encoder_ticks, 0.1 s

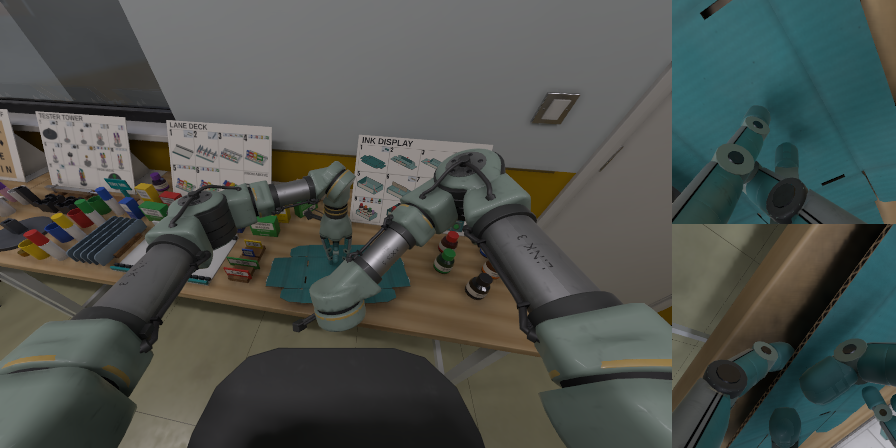R joints 94 4 -120 129 -157 97 -75, 380 -1 865, 42 0 -91, 91 0 42, 10, tips 0 0 147, 17 10 109, -16 10 109. L joints 80 8 -87 73 -130 111 28, 521 2 886, -13 0 -99, 99 0 -13, 36, tips 0 -34 130, 13 -12 156, -24 -11 157. Torso joints 374. Base. Head 0 44. Camera 108 1 1413, 72 0 -70, 0 -100 0
3116,2090,678,3518,267,3155,1191,10,0,0,147,17,10,109,-16,10,109,2957,2142,1056,2877,572,3316,2368,36,0,-34,130,13,-12,156,-24,-11,157,374,0,0,2048,2050,2546

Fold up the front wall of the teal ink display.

3115,2090,677,3516,267,3153,1190,10,0,1,147,16,10,109,-16,11,109,2934,2143,1052,2882,566,3301,2381,29,0,-34,130,15,-13,156,-16,-8,155,374,0,0,2048,2050,2546
